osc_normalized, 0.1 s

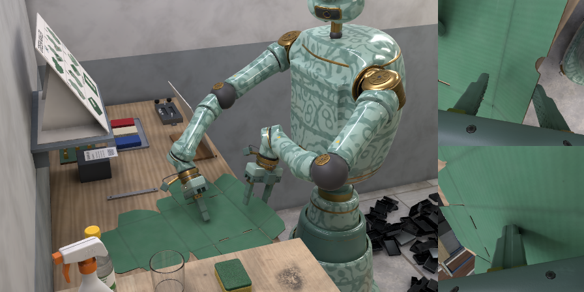R 535 67 16, -12 62 -77, 5 -77 -63, 0. L 375 93 49, 29 3 -96, -95 -10 -29, 61. Base. Camera 982 1261 917, -34 -82 -46, -92 39 -2

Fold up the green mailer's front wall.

[0.000, 0.000, 0.000, 0.000, 0.000, 0.000, 1.00, 0.059, 0.003, 0.032, -0.011, 0.035, 0.003, -0.09, 0.000, 0.000, 0.000]
